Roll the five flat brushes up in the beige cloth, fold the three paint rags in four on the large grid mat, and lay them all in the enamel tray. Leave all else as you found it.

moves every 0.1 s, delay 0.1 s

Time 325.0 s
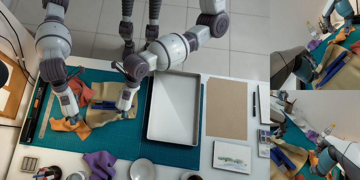C573 R432732295500600500516500401040t521528653i529588654m506588655e401706428 L484741302499600494529506596016t520460653i531423655m505424654e590705393

L496508507496490501500t500506501i500494500m501494500
L498509505497491500500t500509501i500491500m501491500
L500509502499493500500t501510500i500490500m500489500
L502508501500494499500t501511500i500489500m500489500
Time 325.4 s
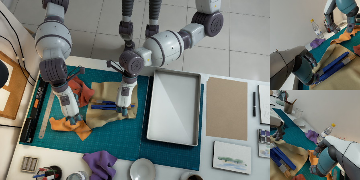C573 R432733295500600500516500401040t521528653i529588654m506588655e401706428 L483744305498599488513512598031t521468653i530416655m506416654e586710399

L503509500500494499500t500511500i500489500m500489500
L502508500500493500500t500509500i500492500m500492500
L502508500500494500500
L501507499501496500500e496500500
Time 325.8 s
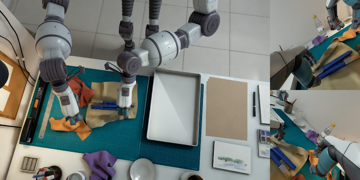C573 R432733295500600500516500401040t521528653i529588654m506588655e401706428 L484748305499599488504512599057t521481653i530403655m506403655e583712401

L500508499502499500500
L500507498503500500500
L500508499504500499500
L500507499503500499500
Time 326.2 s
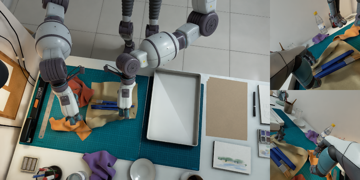C573 R432732295500600500516500401040t521528653i529588654m506588655e401706428 L484751305499600491501509600061t521483653i530402655m506401655e581712401

L500506499503500500500
L500505500
hold
hold
